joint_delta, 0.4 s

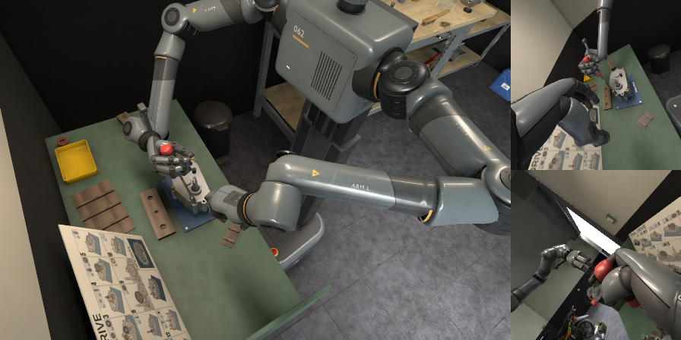R joints 47 54 -87 80 18 69 128, 482 -57 1143, -64 76 14, 77 63 12, 5, tips 18 35 123, 25 59 127, 6 54 124, -13 57 121. L joints 65 85 -67 124 111 -47 -32, 491 153 1163, 0 -1 -100, -23 97 -1, 58, tips 17 -10 124, 27 -84 124, 6 -84 124, -13 -40 67. Torso joints 842. Base. Camera 698 393 1807, -42 -39 -82, -77 63 10

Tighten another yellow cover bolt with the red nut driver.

R510517500560485426506511t499495500i500504498m500507501r499505500 L500500500499501500499499t500500500i500500500m500500500r500500500 B500500500
